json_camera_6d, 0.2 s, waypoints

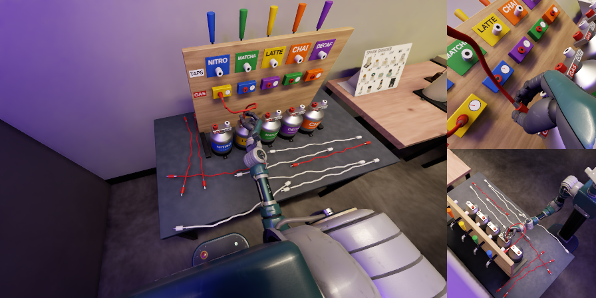R 95 -157 701, -59 -67 46, 80 -54 24, 8, tips 16 35 123, 24 58 124, 7 60 125, -10 40 60, -21 40 54. Base. Head -16 56. Camera 720, 0 -56 -83
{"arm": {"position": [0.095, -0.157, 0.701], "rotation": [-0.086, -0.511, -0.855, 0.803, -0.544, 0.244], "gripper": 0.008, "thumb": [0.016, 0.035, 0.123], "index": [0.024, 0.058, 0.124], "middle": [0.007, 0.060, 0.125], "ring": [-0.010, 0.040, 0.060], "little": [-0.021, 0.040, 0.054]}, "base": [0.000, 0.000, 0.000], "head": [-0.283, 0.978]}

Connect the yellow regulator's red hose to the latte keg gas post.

{"arm": {"position": [0.096, -0.157, 0.701], "rotation": [-0.087, -0.511, -0.855, 0.804, -0.543, 0.243], "gripper": 0.000, "thumb": [0.018, 0.062, 0.112], "index": [0.021, 0.046, 0.120], "middle": [0.006, 0.046, 0.119], "ring": [-0.010, 0.041, 0.057], "little": [-0.021, 0.040, 0.052]}, "base": [0.000, 0.000, -0.001], "head": [-0.283, 0.977]}
